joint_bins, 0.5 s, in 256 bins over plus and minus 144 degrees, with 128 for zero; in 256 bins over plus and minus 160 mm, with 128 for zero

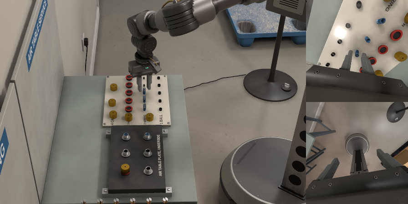R joints 122 10 -84 137 -73 29 -137, 310 -66 1236, 0 0 -100, 0 -100 0, 110. L joints 72 69 -102 90 -61 -6 -101, 421 541 896, 0 0 -100, 52 85 0, 26. Torso joints 868. Camera -546 1775 2088, 47 -62 -63, -80 -60 1

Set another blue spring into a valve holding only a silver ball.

128 128 128 128 128 128 128 255 128 128 128 128 127 128 128 21 128
